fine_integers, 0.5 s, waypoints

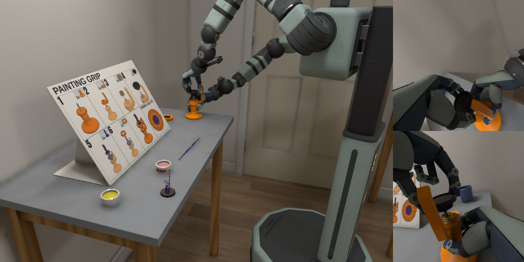R 525 206 843, -27 86 -43, 95 30 1, 24, tips 13 19 105, 17 56 106, 3 56 105, -10 56 102. L 525 206 919, -1 -15 -99, -100 1 1, 40, tips 12 -12 105, 21 -64 106, 5 -64 105, -9 -37 47. Base. Camera -244 1151 1258, 57 -72 -40, -78 -62 0
52468,20643,84293,-12397,-17023,-7970,2417,1264,1912,10484,1725,5598,10574,326,5580,10546,-1034,5555,10197,52467,20605,91909,21287,-21529,1534,3959,1242,-1206,10461,2058,-6407,10562,505,-6443,10528,-859,-3654,4680,0,0,0

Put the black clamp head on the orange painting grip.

52359,20604,83780,-12453,-17006,-7851,931,1208,3399,10146,1688,4768,10358,341,5180,10425,-1069,5374,10176,52262,20815,91741,21285,-21524,1529,2476,1377,-2619,10264,1970,-5713,10460,507,-5726,10414,-858,-3662,4683,-4,7,2
